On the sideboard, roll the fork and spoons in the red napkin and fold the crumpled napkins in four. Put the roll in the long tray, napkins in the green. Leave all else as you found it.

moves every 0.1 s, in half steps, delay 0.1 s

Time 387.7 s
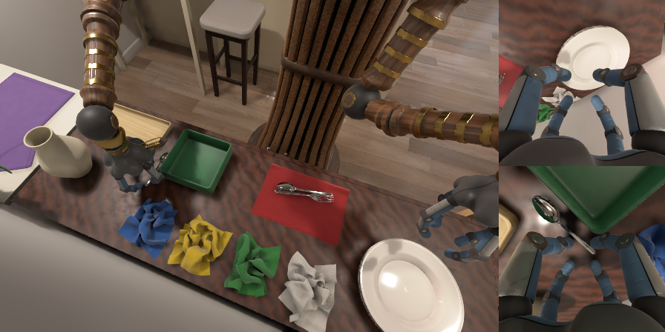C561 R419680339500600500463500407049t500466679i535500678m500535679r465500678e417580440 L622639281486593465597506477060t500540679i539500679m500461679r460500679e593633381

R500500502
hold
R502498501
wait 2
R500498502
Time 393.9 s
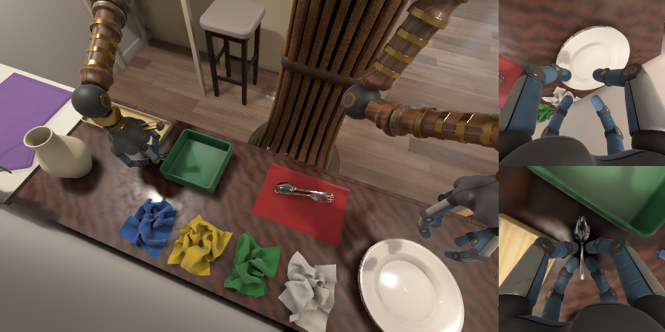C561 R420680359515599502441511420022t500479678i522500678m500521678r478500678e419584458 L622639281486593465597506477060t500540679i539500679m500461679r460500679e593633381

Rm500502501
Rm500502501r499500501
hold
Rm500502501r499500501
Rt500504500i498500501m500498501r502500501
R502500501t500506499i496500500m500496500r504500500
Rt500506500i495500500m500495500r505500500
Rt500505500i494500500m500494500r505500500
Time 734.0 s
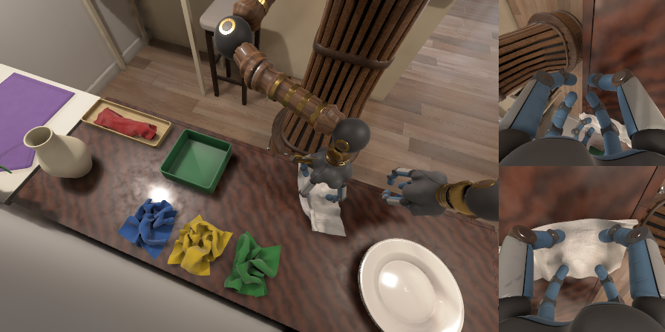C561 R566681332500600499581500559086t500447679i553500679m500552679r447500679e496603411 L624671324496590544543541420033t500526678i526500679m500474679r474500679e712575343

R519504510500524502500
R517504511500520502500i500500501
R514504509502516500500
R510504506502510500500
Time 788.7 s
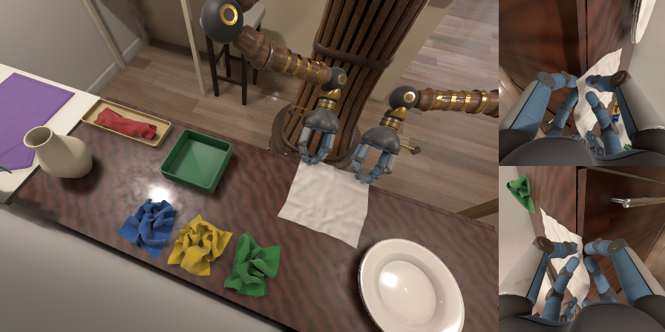C561 R563683359476561424580556520020t500479677i519500677m500519677r480500677e489589410 L608683341465560429544444430025t500522678i522500677m500478677r477500677e735623385

Rt500507497i491500496m500491496r509500496 L498498502t500497499i496500499m500504499r504500499
Rt500505498i493500497m500493497r507500497 Lt500500501i501500501m500499501r500500501
Rt500503499i495500498 Lt500501500
Ri499500500m500499500r500500501 Lt500502501
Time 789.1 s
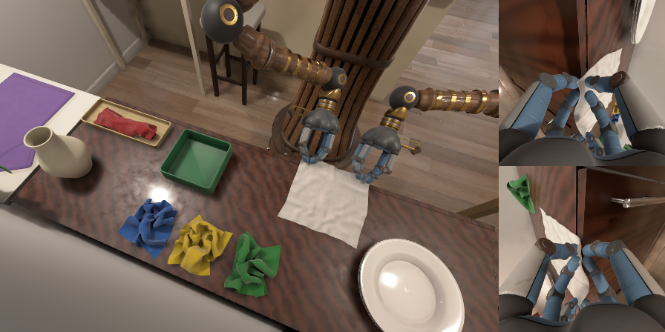C561 R563683358476561424580556520011t500483676i514500675m500514675r486500674e489589410 L608683341465560429544444430021t500521678i519500677m500481677r479500677e735623385

Rt500499501i502500501m500502501r498501501
Rt500497502i504500502m500503502r497501502 Li501500500m500499500
Ri504500502m500504502r496500502
Rt500498501i504500502m500503502
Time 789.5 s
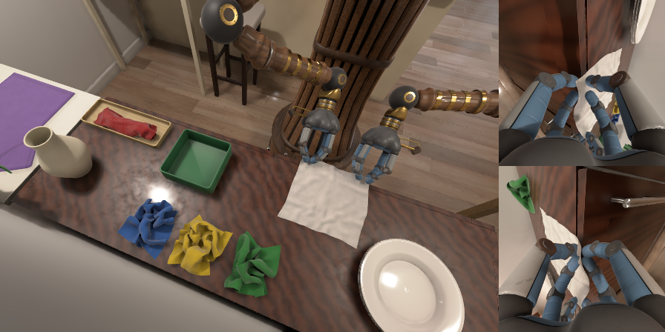C561 R563683358476561424580556520013t500482677i514500675m500515675r484500675e489589410 L608683341465560429544444430026t500523679i522500679m500478679r477500679e735623385

Rr497500502
Ri502500501m500502501
Rt500499501i502500501
Rt500501500i499500500m500499500r501500499 Lt500496500i497500500m500503500r503500500
Rt500504498i494500498m500494497r506500497 Lt500495500i495500500m500505500r505500500
Rt500507496i490500495m500490495r510500495 Lt500495500r505500500
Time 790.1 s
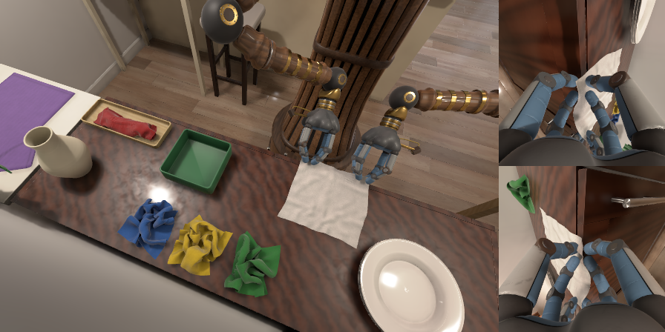C561 R563683358476561424580556520018t500480678i519500677m500518678r481500678e489589410 L608683341465560429544444430025t500522679i522500679m500478679r478500679e735623385

Rt500502501i499500502m500499502r501500502 Lt500495500i495500500m500505500r505500500
Ri501500504 Lt500495500i495500500m500505500r505500500
Rt500500503i501500503m500501503r499501503 Lt500495500i495500500m500505500r506500500
Rt500503501i496500501m500497501r503500501 Lt500495500i494500500m500506500r506500500
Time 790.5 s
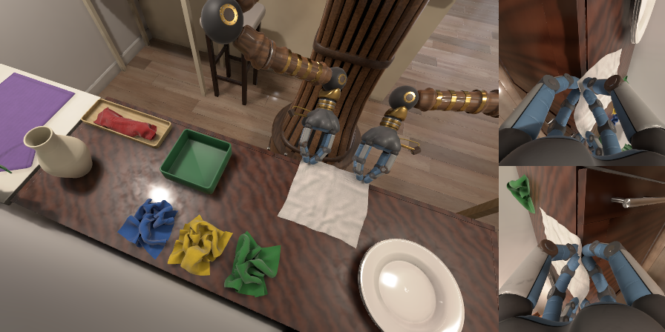C561 R563683358476561424580556520011t500484678i515500678m500515678r484500678e489589410 L608683341465560429544444430012t500515679i516500679m500484679r484500679e735623385

Rt500505500i495500500m500495500r505500500 Lt500495500i494500500m500506500r506500500
Rt500505500i494500500m500495500r506500500 Lt500494499i493500499m500506499r507500499
Rt500506499i493500499m500494499r506500499 Lt500492499i491501499m499508500r509500500
Rt500506499i491499500m500493499r507501499 Lt500491498i496501497m499510500r510500499
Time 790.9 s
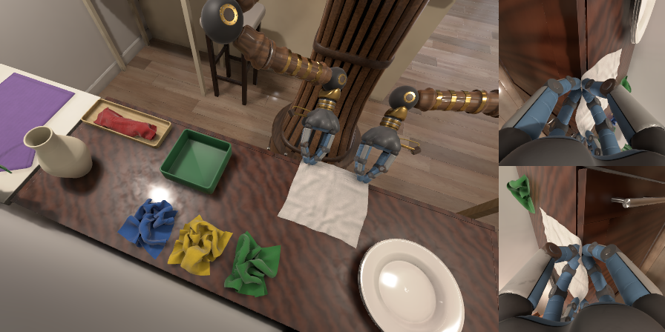C561 R563683358476561424580556520007t500487680i513501680m500513680r486499680e489589410 L608683341465560429544444430005t500512681i514499681m501487681r487500681e735623385

Rt500507499i490499499m500491500r509501500 Lt500490499m499511499r511500498
Rt500508498i495499497m500489499r510501500 Lt500490496i487502495m499512494r513499495
Rt500505497i494499495r512501497 Lt500489493i481502494m499517491r519499492
Rt500509495i485498494m499485493r514501493 Lt500485490i476502492m499522489r524499488
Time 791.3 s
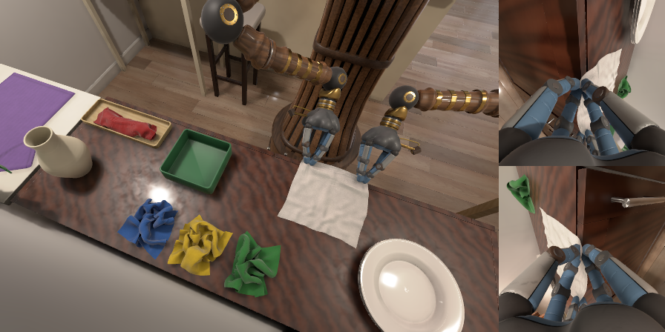C561 R563683359476561424580556520005t500488682i512502684m500513684r487499683e489589410 L608683341465560429544444430002t500510683i515498681m501489684r488501685e735623385

Rt500511495i480498493m499481491r518501491 Li477502490
Rt500510495i481498493m499483492r517502492 Li477502489
Ri481498491m499482491r517502491 Lt500488493i481502491m499517492r519499491
Rt500509495i484498492m499485493r515502493 Lt500490495i485502493m499513494r516499493
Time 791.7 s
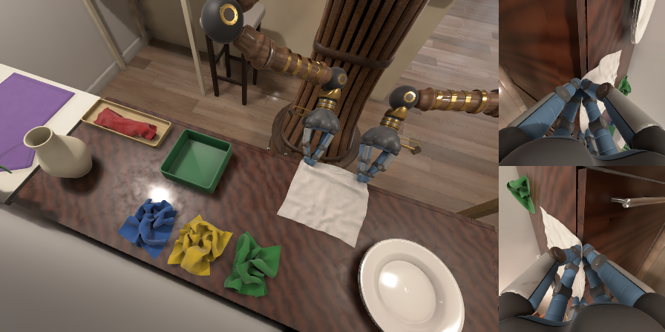C561 R563683359476561424580556520002t500489681i512502685m501511684r488498684e489589410 L608683341465560429544444430000t500510682i512498684m501490684r489501684e735623385

hold
Ri483498492m499484493r516502493
Ri482498492
Rt500509495m499483492r516502492
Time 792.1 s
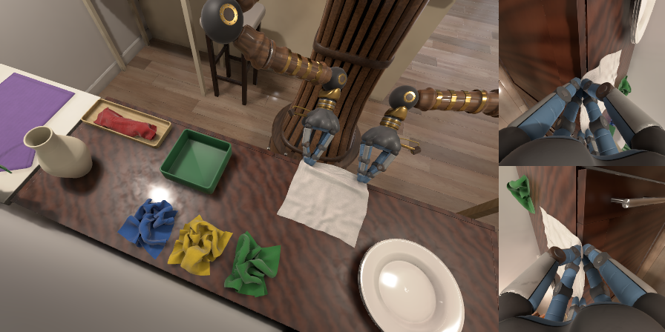C561 R563683359476561424580556520002t500490681i513502685m501512684r488498684e489589410 L608683341465560429544444430000t500510682i512499685m501490684r489502684e735623385

hold
Rt500510495r517502492 Li484501493m499514494
Ri481498492 Lm499513494
Rm499484492
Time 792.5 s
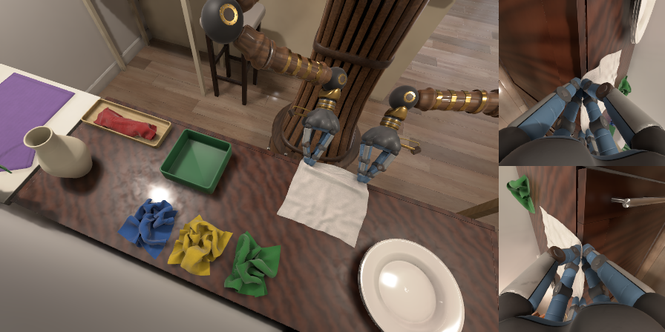C561 R563683359476561424580556520002t500489681i512502685m501510684r488497684e489589410 L608683341465560429544444430000t500510682i512499685m501490684r489502684e735623385

R501496504t500511494i481498491m499483492r518503491 L501496504
R501492506502500500500i480498490m499482492r518503491 L501490506502500500500
R503486512504500499500t500510495i482498492m499485493r516503492 L503484512503500497500
R502482518505500497500t500509496i483498493m499486494r515503493 L505482515505500497500t500489494m499514493
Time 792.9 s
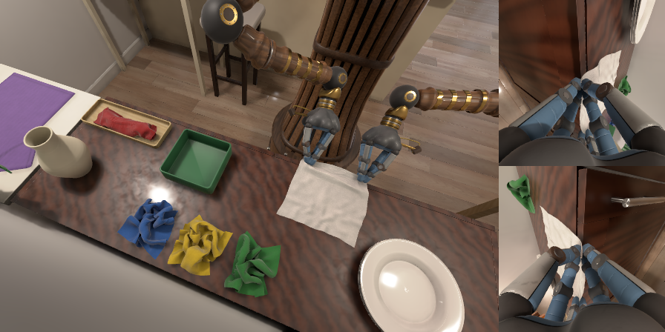C561 R563682359476561425580556520001t500489681i512502685m501510684r488497684e489589410 L608682341465561429544444430001t500510682i512499685m501490684r488501684e735623384

R503480524505500497500 L507480521507500496500i483501492r517499492
R506480527507500496500e492484500 L508480525509500496500m499515493
R507480529509500496500t500509495 L510480526511500495500
R504480526513500495500i483498492m499485493 L509480523513500495500t500489494r517499492
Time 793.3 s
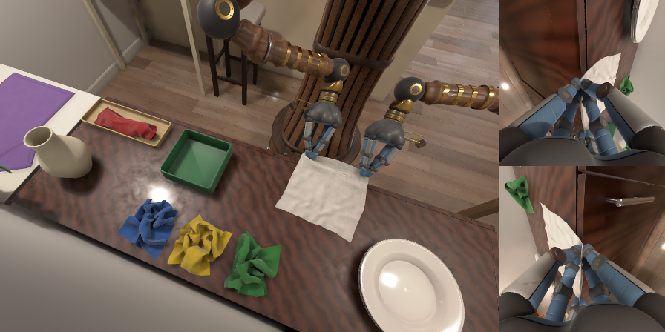C561 R564679364478565428582553523001t500489681i512502685m501511684r488498684e487586410 L610678346466566433543447427001t500510682i512498685m501489684r489501684e736621383

R499478515519500494500 L502476510519500492500i482502492m499516493r518499492e492490481
R496474501525500490500m499486494 L498472498524500488500t500488493i481501491m499517492r519499491
R494470493526500488500m499485493 L494470491528500488500t500487493i480501490m499518491r520499490
R493468489528500488500t500511495i482498492m500484493r518503492 L493470487528500490500
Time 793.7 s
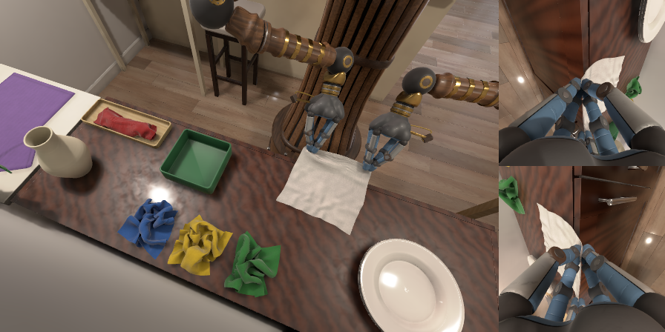C561 R564674367482576437584545530002t500489681i512502684m500510684r488497685e482579412 L611674348470576443540456420000t500510682i512499685m500490684r489502684e735618379

R492468483526500490500t500511494i480498491m500482491r519502491 L493470485525500490500t500486493i479501490m500518491r521498490
R491470479525500490500t500512493i479498490m500480490r521502490 L492472481523500491500
R491472477523500491500t500511494i480498491m500482492r519502491 L491474477521500491500m500519490r522499489
R488474476521500491500t500513493i479498490m500482491r520503490 L491474477521500491500t500486492i479502489m500520490
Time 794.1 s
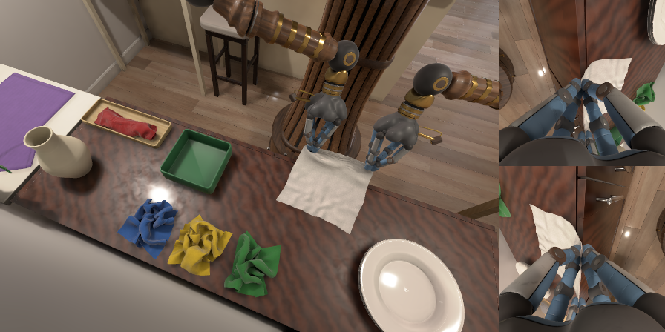C561 R563668364488588454587531537001t500489681i512502685m500510683r488497684e477567414 L610668345477588459537469412000t500510682i512498684m500490684r488501684e730613370

R488476476521500491500i477499489m499480490r521503489 L489474478521500491500i478502489r522499489
R488476476521500491500i479499489m499481490r520502490 L488476476521500491500r523499489
R488476476521500491500t500512494i480498491m500482491r519502491 L490478475521500491500m500521490
R488478474521500491500t500509495i484498492m500486493r515502493e500466498 L488478476519500492500
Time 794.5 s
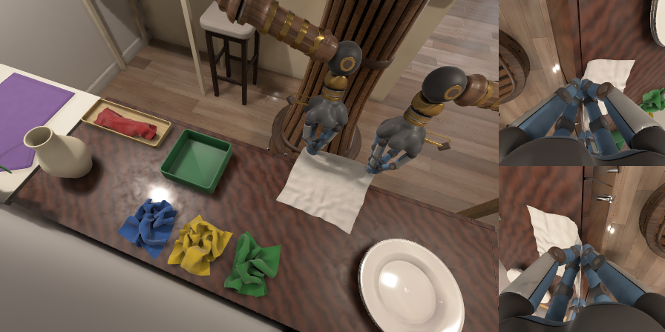C561 R561663359494595469589519541002t500489681i512502684m500510684r488498684e475558415 L607663340483595474535482408000t500510682i512498684m500490684r489501684e723608362

R488482472519500492500 L488482472519500492500t500485492r523499489e463486471
R488486472519500492500t500510495i482498492m500484493r516502493 L487488470519500492500
R487490470519500492500t500509495i484498492m500485493r515502493 L487490470517500492500
R485490469517500492500 L487490470517500494500i477501488
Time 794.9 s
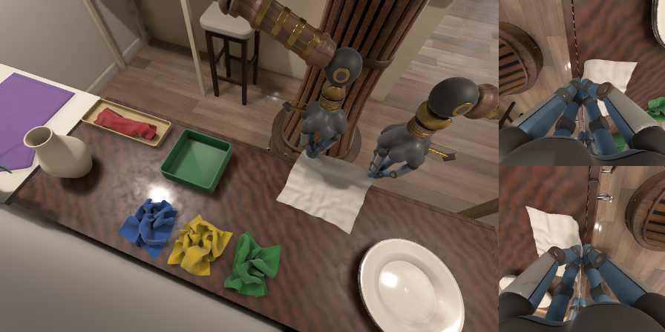C561 R559659353500599484590507543002t500489681i512502685m500511684r488498684e475552415 L605659334489599489534494406000t500510682i512499684m500491683r489502684e715604355

R487492470517500492500 L487490470517500494500
R488492472517500494500 L489490470515500493500
R488492474515500495500t500509496i484498493 L490492474513500493500
R491494479511500495500e515510484 L491494479511500495500
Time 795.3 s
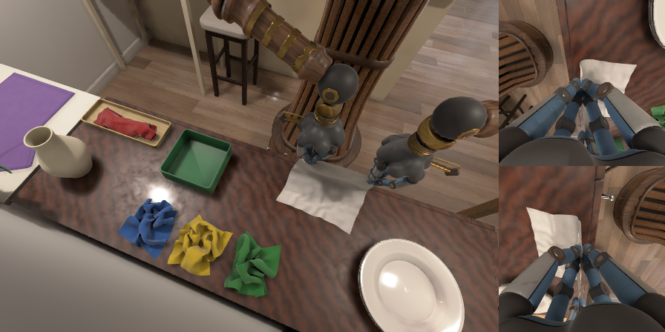C561 R556658346506600498590496544002t500489681i512502684m500511684r488498684e477554413 L602657327494600503534504406000t500510682i512499684m500491683r489502684e707600350

R493496487507500496500e510504490 L493496487508498498500
R497494495504500499500 L497496495504500499500
R500496500502500500500 L500496500
hold
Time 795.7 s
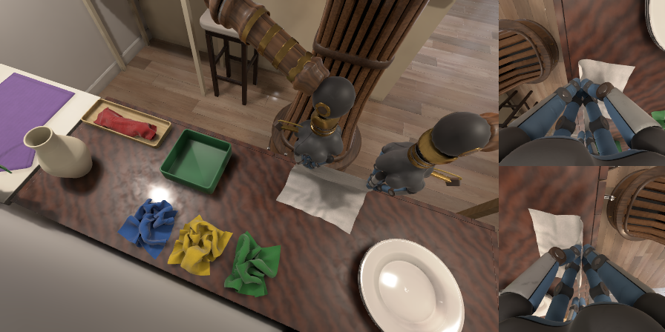C561 R555657342509600505590490543002t500489681i512502685m500511684r488498685e479554411 L601657324497599510535510407000t500510682i512499684m500491683r489502684e703598347

hold
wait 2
R498498500
R498500498502500500500 L498500500502500498500
R495502497 L495502495503500497500
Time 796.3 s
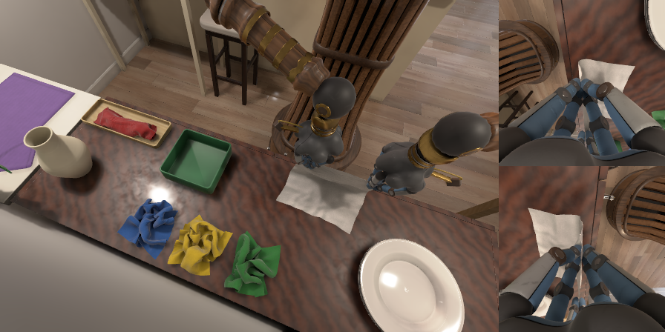C561 R555657342509599505590490543002t500489681i512502685m500511684r488498685e479554411 L601657324497600509534510407000t500510682i512499684m500491683r489502684e703598347

R490506492505502497500 L489506488507500496500
R487510489509502496500 L486510485509500496500
R484514485511502495500 L482512482511502495500
R482514482513502495500 L481512478511502495500
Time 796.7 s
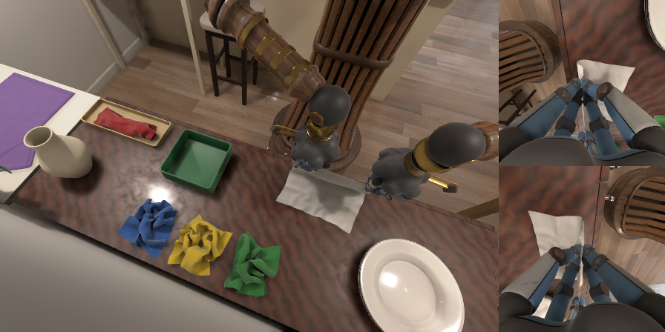C561 R553658340511599510590486542002t500489681i512502685m500511684r488498685e480557410 L599658321499599515535514407000t500510682i512499684m500491683r489502684e697598346

R479514480513502495500 L478514476511502495500
R479516480513502495500 L481514478513502495500
R479516480513502495500e526524480 L481514478513502495500
R481516480513502495500e532526477 L480514476511502493500
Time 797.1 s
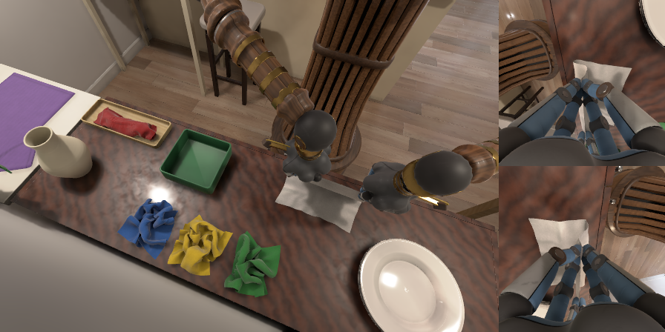C561 R548662336516597520590478538002t500489682i512502684m500511684r488498685e484563407 L594662316504597525534522409000t500510682i512499684m500491683r489502684e687596343

R481516480511502495500e533528474 L481516478511502493500
R483518479511502495500e538530475 L481516480511502495500
R485518481511502495500e541528472 L485518479509502496500
R487518480509500496500 L487518476509502496500
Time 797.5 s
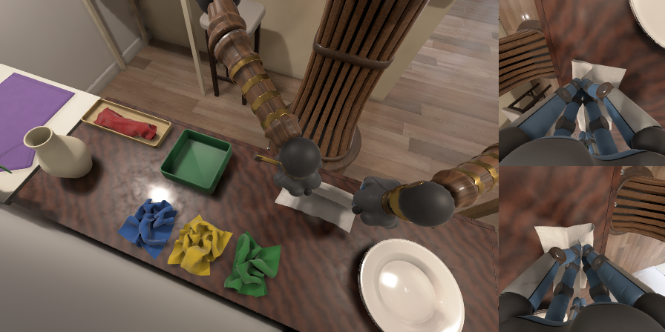C561 R544666331520593529589470534002t500489682i512502684m500511684r488498685e490568402 L590666311508593535533530411000t500510682i512499684m500491683r489502684e674594341

R488522482507500496500 L487522478509502496500
R487522480507502496500 L487522476507502494500
R489522480510502498500 L487522478507500494500
R490522482510502498500 L487520480507500496500
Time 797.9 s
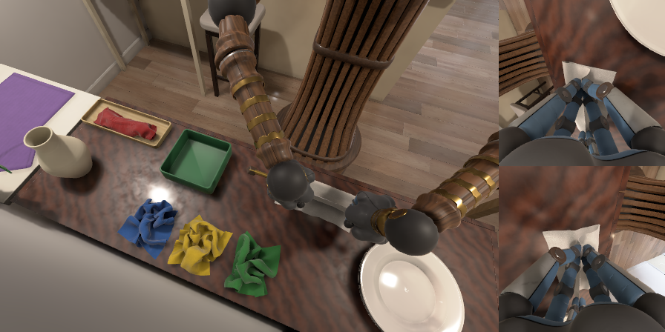C561 R541671326524590536588464531002t500489682i512502684m500511684r488498685e498574397 L587671305512590542533536413000t500510682i512499684m500491683r489502684e660592341

R490520484507502496500t500510495i482498492m500484493r517502492 L490520482507502496500
R491518488505500497500t500509495i484498493m500485493r516502493 L492518483505502497500
R494512491504500499500 L493514485503502497500
R497508495504500499500 L496508491502502498500
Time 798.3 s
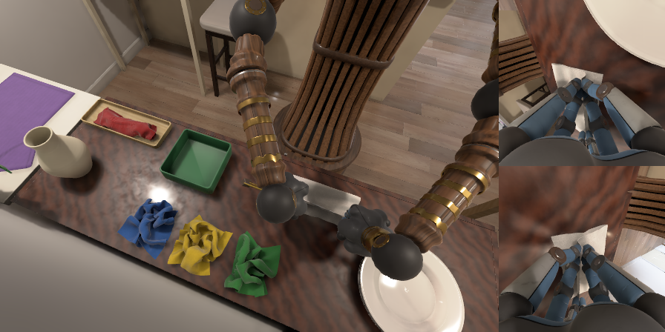C561 R539675322527587541587459528002t500489682i512502684m500510684r488497685e510580392 L585675301515587548534541415000t500510682i512499684m500491683r489502684e641590344

R498506498 L498502502e381480547
R498502500502500502500 L502498508498500498500e407482541
R498500502 L508500517e437490530
Ri483498492 Le478500511
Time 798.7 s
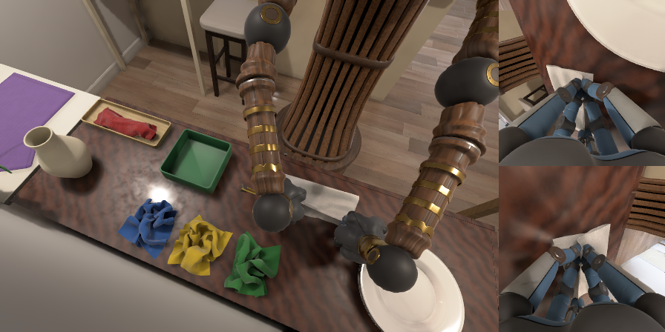C561 R538677320528585544587458526002t500489682i512502684m500510684r488497685e519582389 L583677298515585550534543416000t500510682i511499684m500491683r489502684e619585352

Ri484498493
L508496510
hold
hold
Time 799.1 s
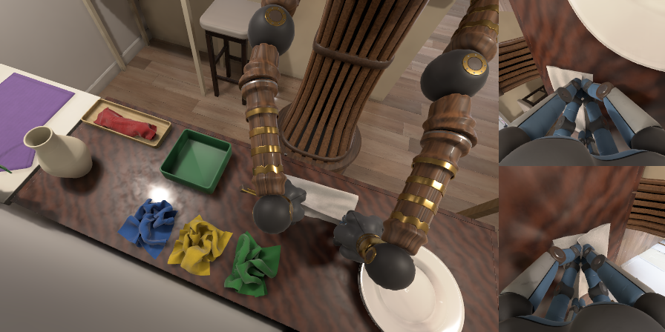C561 R538678320528585544587458526002t500488682i512501684m500510683r488497684e520583388 L583677298516586549534542416000t500510682i511499684m500491683r489502684e614584355

hold
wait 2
R504496507
hold
R502496508
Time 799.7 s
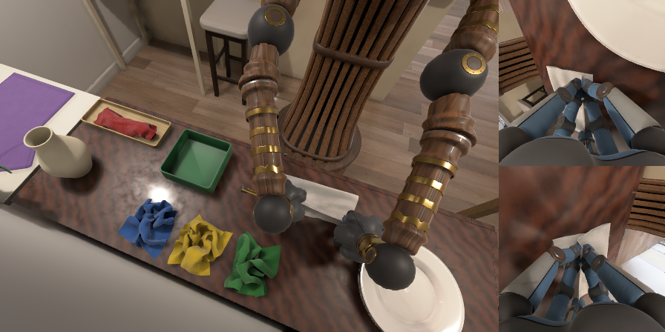C561 R538678320528585544587458526002t500488682i512501684m500510684r488497685e519583389 L583677298516586549534542416000t500510682i511499684m500491683r489502684e614584355

hold
hold
R500496502 Le542510478
R500496500498500500500 Lt500489493i482501491m500516492r519498491e557512471
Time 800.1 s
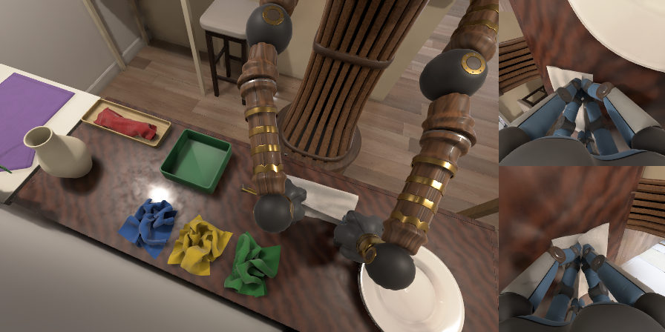C561 R538677320528585544587458526002t500488682i512501684m500510684r488497685e518582389 L583677298516586549534542416000t500510682i511499684m500491683r489502684e614584355

R499496496496500501500 Lt500500497i495501494m500500498r506498495e533508482
R497498495494500501500 Lt500510498i506501494m500490498r491498497
R497496497 Lt500508497i512501497m500487495r490498494e522506489
R498496500496500501500i484499493m500487494r515503493 L505494511t500511499i515501498m500484496r487498495e537508482
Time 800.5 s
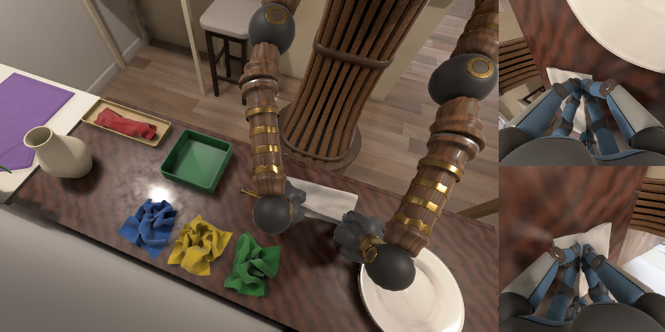C561 R538677318527586542587459527002t500488682i512501684m500510684r488497685e519582388 L583677298516585549534542416005t500513680i513499682m500489683r487502683e618585353

Rt500505496i490499495m500492496r510503495 L506494509498500500500t500506500i508500499m500491498r492499498e556510473
R503496503t500496498i501499497m500503498r499503496 L507492505497500503500t500502500i501500499m500497500r497500500e549508481
Rt500490498i502499492m500506494r496504493 L505494505493500504500e543512482
R501496504t500487500i514499497m500513495r489504495 L503494503491500504500e548510485
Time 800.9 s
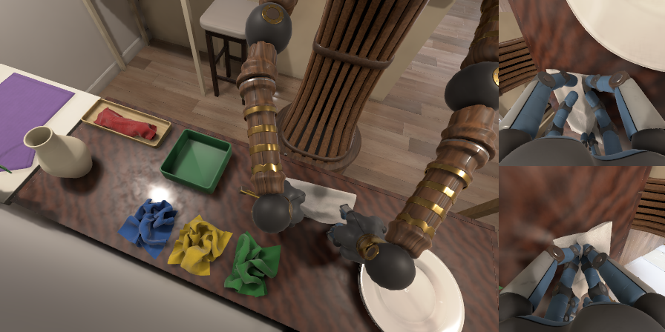C561 R537677318527587541587460528002t500488681i512501684m500509683r487496685e518582389 L583677298516586548534541415027t500523679i524500679m500476678r477500678e629587348

Rt500492499i514499498m500517496r488503496 L500494498487500507500m500501500r501500500
Rt500499499i508500500m500512499r491501499 L499494494485500507500
R501496504i501500499m500504501r498500500 L499490494485500507500
R498498502i497500499m500501501r499500501 L499488496485500507500
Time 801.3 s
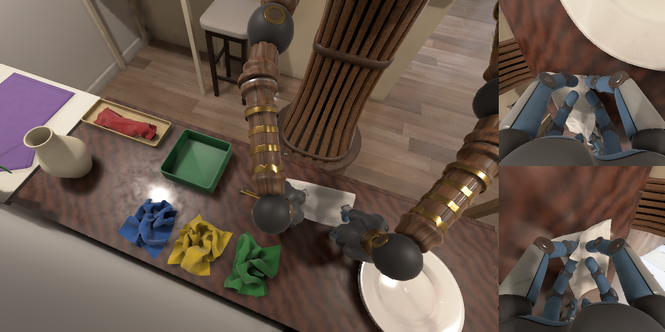C561 R537677317527587541587460528027t500477679i524500679m500524677r477500678e519582388 L583676296513591539533533412025t500522679i522500679m500478679r478500679e644589343

R498498498498500502500t500504498i493500497m500495498r504500498 L502486498487500505500
R497496497497500503500t500507497i489500495m500491496r509500496 L502484498491500504500
R495494495494500501500t500507496i489500494m500490495r511500495 L500482498491500504500
R492494493494500501500i493500497 L500482500493500504500
